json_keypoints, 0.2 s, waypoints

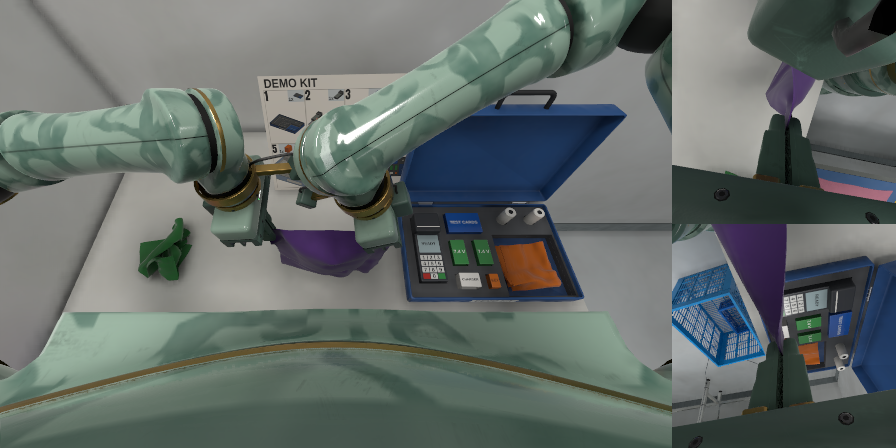R 277 -91 282, 3 -42 -91, 100 6 1, 2. L 279 110 282, 0 -9 -100, -100 -1 0, 2. Base. Head 0 63. Camera 96 0 668, 45 0 -89, 0 -100 0
{"right": {"points": [273.5, -41.0, 391.1, 266.3, -91.8, 282.0, 288.3, -90.5, 282.2]}, "left": {"points": [278.2, 121.1, 401.6, 267.6, 109.7, 282.2, 289.5, 109.9, 282.2]}, "base": [0.0, 0.0, 0.000], "head": [-0.001, 1.100]}

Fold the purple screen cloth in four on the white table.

{"right": {"points": [276.2, -41.0, 391.1, 265.2, -91.2, 282.0, 289.4, -91.1, 282.2]}, "left": {"points": [278.2, 120.9, 403.7, 268.5, 109.8, 284.2, 288.6, 109.9, 284.2]}, "base": [-0.1, 0.1, 0.000], "head": [-0.009, 1.092]}
